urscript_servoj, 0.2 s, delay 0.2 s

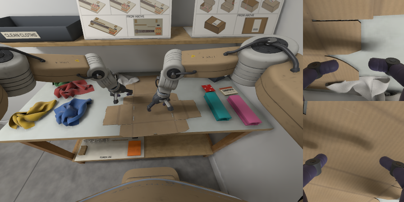R joints 100 3 -107 81 -66 -1 54, 463 -56 843, 21 11 -97, -42 91 2, 79, tips 0 -48 146, 0 48 146. L joints 100 13 -118 74 -50 -6 66, 574 152 835, 43 -9 -90, -1 99 -11, 40, tips 0 28 131, 0 -28 130. Torso joints 443. Base. Head -3 49. Camera 106 -3 1309, 65 -3 -76, -5 -100 0
servoj([1.7455, 0.0609, -1.8638, 1.4222, -1.1524, -0.0129, 0.9499]) # right
rq_move(95) # right
set_thumb([0.000, -0.048, 0.146]) # right
set_index([0.000, 0.048, 0.146]) # right
servoj([1.7514, 0.2263, -2.0670, 1.2954, -0.8697, -0.1058, 1.1475]) # left
rq_move(175) # left
set_thumb([0.000, 0.028, 0.131]) # left
set_index([0.000, -0.028, 0.130]) # left
set_torso([0.443])
set_base([0.000, 0.000, 0.0000])
set_head([-0.0508, 0.8516])

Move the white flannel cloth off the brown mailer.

servoj([1.7453, 0.0607, -1.8642, 1.4208, -1.1521, -0.0125, 0.9490]) # right
rq_move(94) # right
set_index([0.000, 0.047, 0.146]) # right
servoj([1.8377, 0.2622, -2.0398, 1.3958, -0.9472, -0.1832, 1.2056]) # left
set_thumb([0.000, 0.029, 0.131]) # left
set_index([0.000, -0.029, 0.131]) # left
set_base([0.000, 0.000, 0.0001])
